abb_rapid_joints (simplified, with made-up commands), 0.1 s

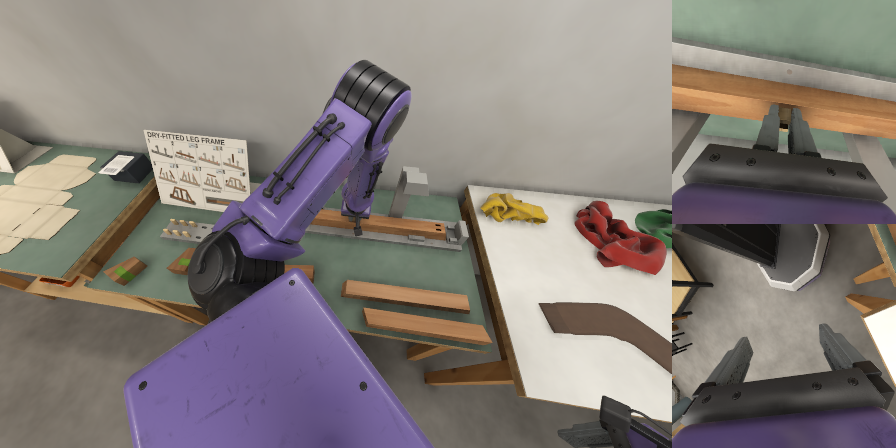R joints 138 65 34 127 86 100 -93, 323 -264 244, -38 5 -93, 88 34 -34, 94. L joints 123 5 -18 110 -25 5 54, 468 419 84, 25 24 -94, -68 74 1, 18. Torso joints 764. Base. Head 52 54. Camera 95 57 750, 36 46 -81, 79 -62 0
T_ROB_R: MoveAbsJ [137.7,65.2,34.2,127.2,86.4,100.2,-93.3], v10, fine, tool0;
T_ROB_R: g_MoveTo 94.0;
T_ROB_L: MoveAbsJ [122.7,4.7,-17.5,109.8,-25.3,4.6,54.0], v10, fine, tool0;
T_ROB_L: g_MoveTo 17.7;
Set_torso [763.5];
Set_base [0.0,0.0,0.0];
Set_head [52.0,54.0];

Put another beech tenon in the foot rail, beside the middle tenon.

T_ROB_R: MoveAbsJ [137.7,65.1,34.2,127.1,86.5,100.2,-93.3], v10, fine, tool0;
T_ROB_L: MoveAbsJ [122.5,4.6,-17.5,109.6,-25.2,4.6,54.1], v20, fine, tool0;
T_ROB_L: g_MoveTo 32.7;
Set_base [0.2,0.0,0.0];
